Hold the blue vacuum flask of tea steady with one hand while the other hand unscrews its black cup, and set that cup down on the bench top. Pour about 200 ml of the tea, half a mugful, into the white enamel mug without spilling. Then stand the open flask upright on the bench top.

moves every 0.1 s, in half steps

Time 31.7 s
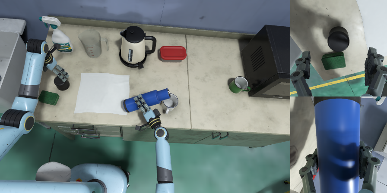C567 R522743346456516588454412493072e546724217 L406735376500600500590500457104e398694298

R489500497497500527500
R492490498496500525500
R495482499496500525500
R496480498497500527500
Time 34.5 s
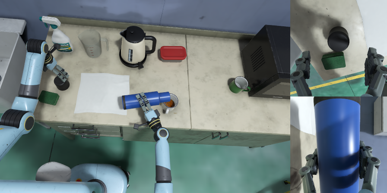C567 R520738346452502588494400499072e545725217 L407735376500600500590500457104e398694298

hold
hold
R499494498499500503500
hold
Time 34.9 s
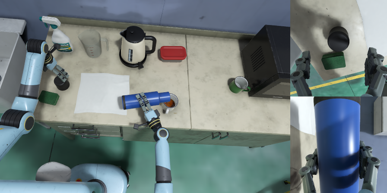C567 R520738346452501588495400499072e545725217 L407735376500600500590500457104e398694298

R500494500
hold
R499494498501500502500
hold
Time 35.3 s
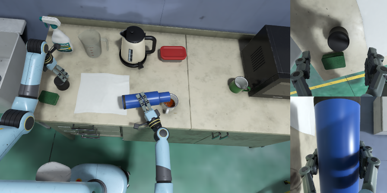C567 R520737346452501588496400499072e545725217 L407735376500600500590500457104e398694298

R499496498
R500494500
R502494499499498503500
R501494497
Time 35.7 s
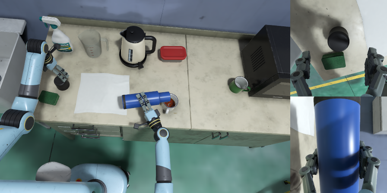C567 R520737346451500587498400499072e545724217 L406735376500600500590500457104e398694298

hold
R499494498
hold
R500494500501502502500
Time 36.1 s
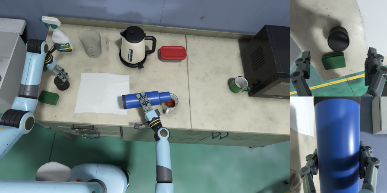C567 R520736346451500587498400499072e546724217 L406735376500600500590500457104e398694298

R500494500499500503500
R500496500
R504508500501500490500
R507522500503500477500
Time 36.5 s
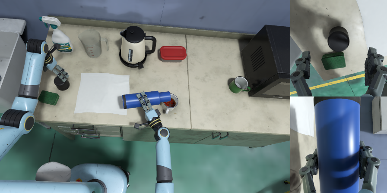C567 R521737346451501587497400499072e546724218 L406735376500600500590500457104e398694298

R509526499505500469500
R511524498505500465500
R511522498504500463500
R512518500506500466500
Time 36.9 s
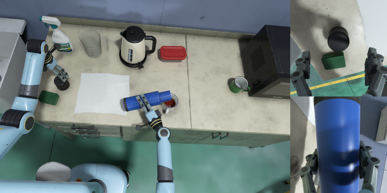C567 R523743346452510587472404496072e547724218 L407735376500600500590500457104e398694298

R507510500504500479500
hold
hold
hold
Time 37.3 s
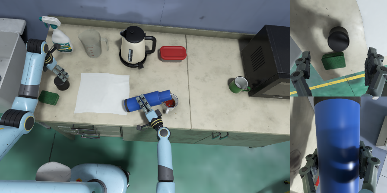C567 R524744347454513588463407494072e547724218 L406735376500600500590500457104e398694298

hold
hold
hold
hold
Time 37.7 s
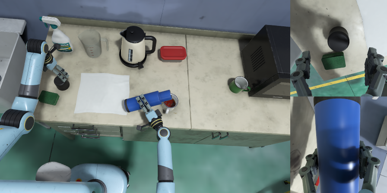C567 R524744347454513588463407494072e547724218 L407735376500600500590500457104e398694298

hold
hold
hold
hold
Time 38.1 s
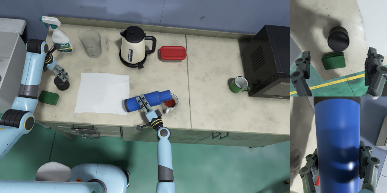C567 R524744347454513588463407494072e547724218 L407735376500600500590500457104e398694298

hold
hold
hold
hold
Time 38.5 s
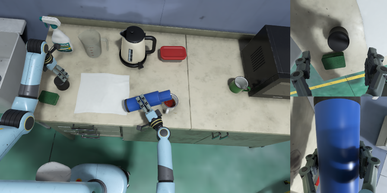C567 R524744347454513588463407494072e547724218 L406735376500600500590500457104e398694298

hold
hold
hold
hold
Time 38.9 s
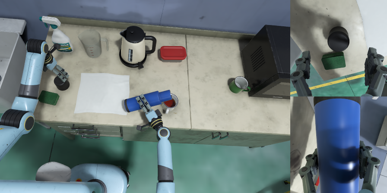C567 R524744347454513588463407494072e547724218 L407735376500600500590500457104e398694298

hold
hold
hold
hold
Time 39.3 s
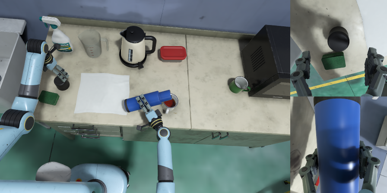C567 R524744347454513588463407494072e547724218 L406735376500600500590500457104e398694298

hold
hold
hold
hold
